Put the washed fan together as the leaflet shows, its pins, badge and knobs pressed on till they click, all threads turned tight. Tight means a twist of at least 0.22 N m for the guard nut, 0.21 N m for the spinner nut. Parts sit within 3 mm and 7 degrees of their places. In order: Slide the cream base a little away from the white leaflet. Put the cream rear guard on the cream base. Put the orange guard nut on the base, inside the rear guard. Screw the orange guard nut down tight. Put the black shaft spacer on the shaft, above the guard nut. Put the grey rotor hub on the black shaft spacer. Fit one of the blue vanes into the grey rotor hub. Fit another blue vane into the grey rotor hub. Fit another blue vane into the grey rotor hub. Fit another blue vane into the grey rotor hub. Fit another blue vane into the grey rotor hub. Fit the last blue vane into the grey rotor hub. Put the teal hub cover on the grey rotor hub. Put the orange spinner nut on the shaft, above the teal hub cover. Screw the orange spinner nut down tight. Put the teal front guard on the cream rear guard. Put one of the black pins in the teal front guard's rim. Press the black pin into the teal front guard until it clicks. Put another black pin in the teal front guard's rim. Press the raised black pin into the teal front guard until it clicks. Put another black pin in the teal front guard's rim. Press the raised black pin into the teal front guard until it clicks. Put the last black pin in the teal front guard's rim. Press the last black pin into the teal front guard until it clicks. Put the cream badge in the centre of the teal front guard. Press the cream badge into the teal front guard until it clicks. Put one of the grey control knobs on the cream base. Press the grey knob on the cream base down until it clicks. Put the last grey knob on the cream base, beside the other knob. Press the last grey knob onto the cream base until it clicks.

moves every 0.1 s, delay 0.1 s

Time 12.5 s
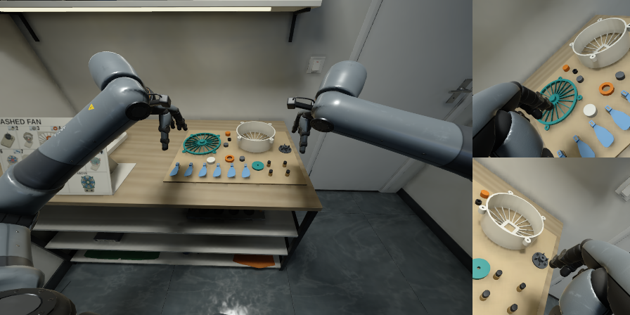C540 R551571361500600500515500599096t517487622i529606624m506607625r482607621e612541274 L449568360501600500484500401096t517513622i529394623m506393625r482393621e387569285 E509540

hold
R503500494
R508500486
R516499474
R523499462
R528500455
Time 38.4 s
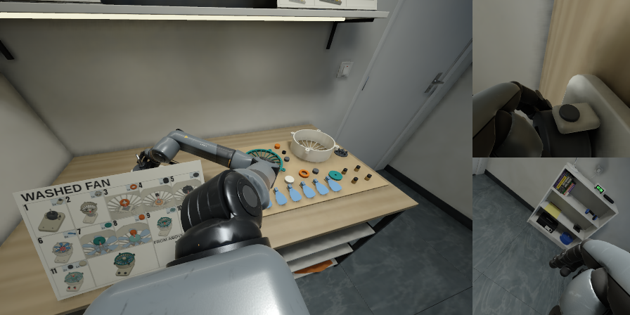C540 R609571188499600500597501525096t517487622i529606623m506607625r482607621e531532108 L399620375433570477533500405075t517498624i528407625m506407624r484413621e521591341 E576540

hold
L498500504500495500500
L497500509500490499500e499486510
L496500512500488500500e497485511
L495500513499487500500e495490508
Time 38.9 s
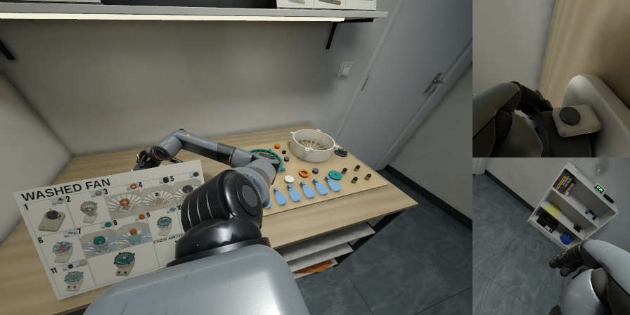C540 R609571188499600500597501525096t517487622i529606623m506607625r482607621e531532109 L398620377436571470543501409075t515500624i528409625m506408624r484413621e520587344 E576540

L495499514499487500500
L495499514499486500500t506456495i498524499
L494499513499486500500
L495499512499487501500
L496499509499491501500
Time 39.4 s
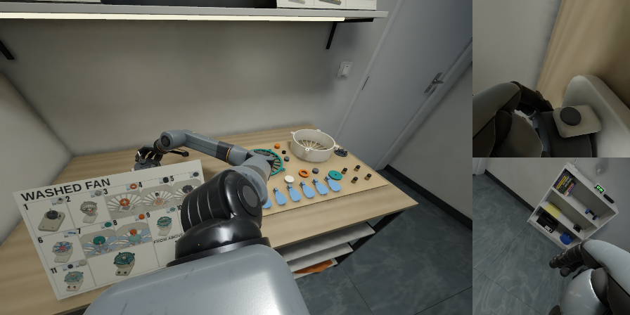C540 R609571188499600500597501525096t517487622i529606623m506607625r482607621e531532109 L397620382444571457561500421075t515500624i528409625m506409624r484413621e515588345 E576540

hold
Lt507455495m500510500
hold
Lt505466498i498518500m500508500
Lt501488501i499506501m500503500
Lt500501500i500499500m500499500r500499500
Lt500501500r500498500
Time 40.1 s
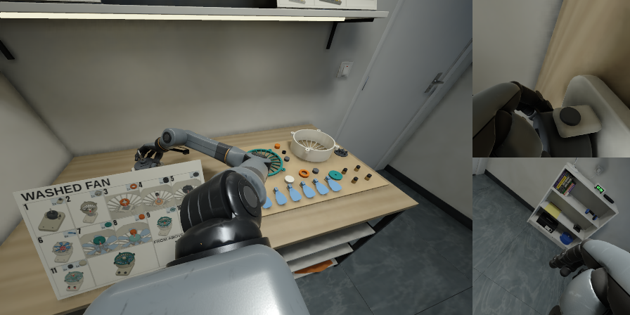C540 R609571188499600500597501525096t517487622i529606623m506607625r482607621e531532109 L397620383445570455563500423077t516503624i528409625m506408625r484413621e514589345 E576540

Lt500500501i500498500m500497500r500497500
Lt500500501i500497500m500497500r500497500
Lt500503500i501492500m500492500r499493500
Lt501507498i501489499m500487500r499487500
Lt501507498i501491499
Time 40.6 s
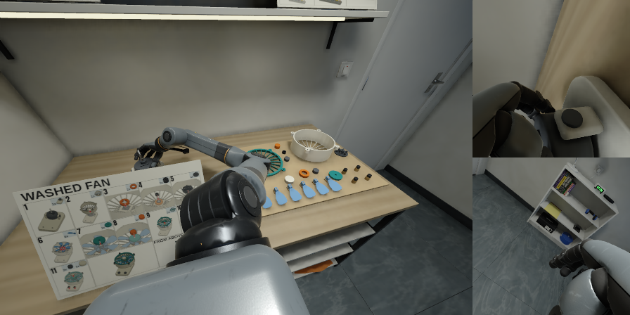C540 R609571188499600500597501525096t517487622i529606623m506607625r482607621e531532109 L397620383445570455564500423093t516509623i529399625m506399625r483404621e514589345 E576540

Lt502506498i501495499r499492500
Lt501502500r500495500
Lt500499501
L501498500r500498500
L504491503
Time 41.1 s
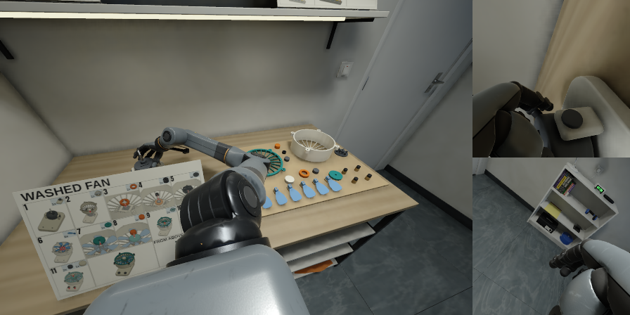C540 R609571188499600500597501525096t517487622i529606623m506607625r482607621e531532108 L397620383445570454564500423096t517513622i529394624m506393625r482394621e514589345 E576540

L508483507t500497501i500502501m500503500r500503500
L512476510t500492502i499507501m500508500r501508500
L515472512t500490501i499511501m500512500r501511500
L515471512t500489501i499511500m500512500r501511500e508485504
L515472511t500489500m500512500r501511500
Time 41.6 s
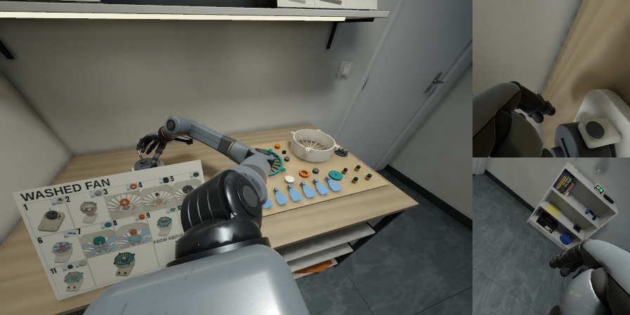C540 R609571188499600500597501525096t517487622i529606623m506607625r482607621e531532108 L403607388445570455564500423080t517502624i528407626m506405625r483405621e517584347 E576540

L518481509t500489500i499507499m500512500r501511500
L524491507t500489500i499510500m500512500r501511500
L537500507t500489500i499511500m500512500r501512500
L549506507t500490500i499511500m500512500r501512500
L557509508500502500500t500491500i499510500m500505500r500505500
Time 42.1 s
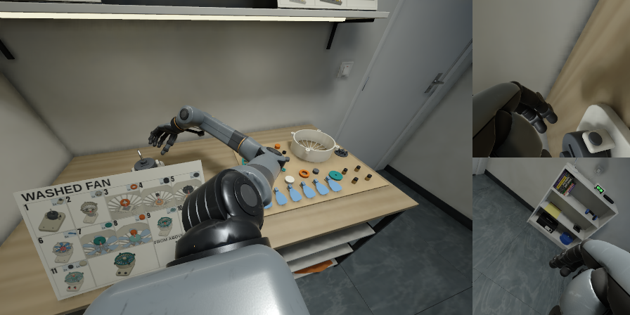C540 R609571188499600500597501525096t517487622i529606623m506607625r482607621e531532108 L420603393445570455564500423047t517486624i526421625m506424625r485423621e527584342 E576540

L561508509501505499500t500493500i500505500m500504500r500505500e536503473
L563508509503510497500t500497500i500504500e540496470
L563507508505516496500t500501500m500501500
L560506507507522495500t500495499i500505499m500503499
L558506507507526493500t500498500i500501500m500501500
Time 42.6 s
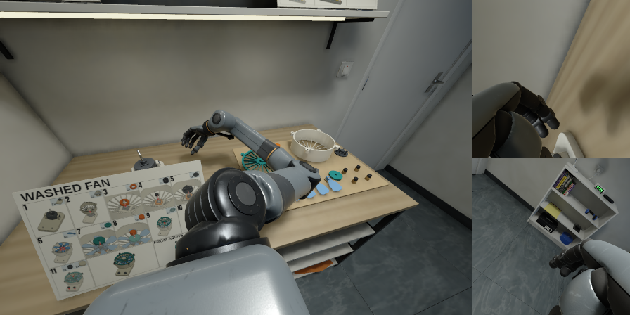C540 R609571188499600500597501525096t517487622i529606623m506607625r482607621e531532108 L453608398440576474543504410035t517480624i526428625m506428625r485428621e548583324 E576540

L557505507507528491500
L556504507507529490500
L554503507506530490500
L554503507505530489500
L554503508503530489500
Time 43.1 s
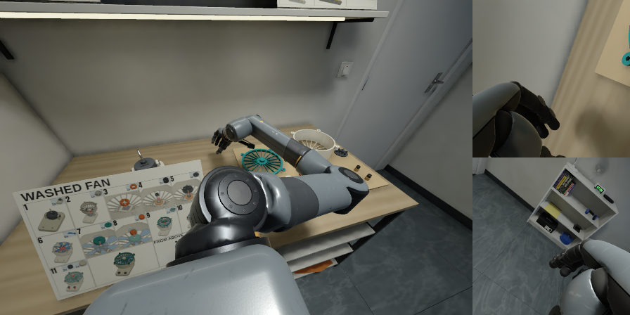C540 R609571188499600500597501525096t517487622i529606623m506607625r482607621e531532109 L484610403452586515492512401033t517478624i526428625m506428625r485428621e561573309 E576540

L554502510502530488500
L554502510501530488500e500497502
L553502510500530488500e499495508
L553501511499530487500e496495515
L553500511498530487500e493495520
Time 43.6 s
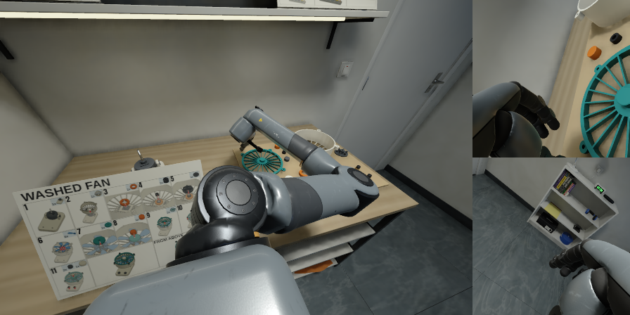C540 R609571188499600500597501525096t517487622i529606623m506607625r482607621e531532109 L515611410485593535445521419033t517478624i526428625m506428625r485428621e561571310 E576540

L552500512496530488500e491494524
L552501512495530489500e489494527
L553500513494530489500e486493530
L553499514493530490500e483493532
L554499514492528492500e481493532
